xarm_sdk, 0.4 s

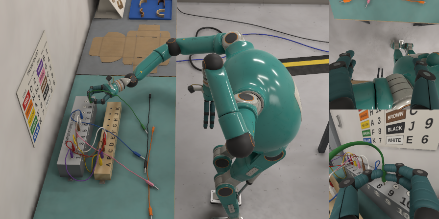R 760 24 155, 78 63 0, 63 -78 2, 2, tips 0 -11 130, 12 8 132, -12 9 132. L 224 291 350, 0 0 -100, 0 -100 0, 126, tips 0 75 145, 12 -74 147, -12 -74 147. Base. Camera 347 1452 1449, 3 -73 -69, -100 -4 0
right.set_servo_cartesian([760.2, 24.3, 155.0, 100.5, -88.8, 118.7])
right.set_gripper_position(14)
right.move_thumb(0.0, -10.9, 130.2)
right.move_index(11.5, 7.5, 131.6)
right.move_middle(-11.5, 9.1, 131.5)
left.set_servo_cartesian([224.0, 290.9, 349.8, 179.8, 0.2, 0.0])
left.set_gripper_position(850)
left.move_thumb(0.0, 75.1, 145.4)
left.move_index(11.5, -74.1, 146.5)
left.move_middle(-11.5, -74.1, 146.5)
base.move(0.0, 0.0, 0.0)

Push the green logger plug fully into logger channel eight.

right.set_servo_cartesian([794.0, 51.1, 140.8, 61.2, -89.7, 156.0])
right.set_gripper_position(0)
right.move_thumb(0.0, 9.7, 113.9)
right.move_index(11.5, -10.5, 119.1)
right.move_middle(-11.5, -8.9, 119.9)
left.set_servo_cartesian([223.9, 290.8, 349.6, 179.7, 0.2, 0.0])
base.move(0.0, 0.1, 0.0)
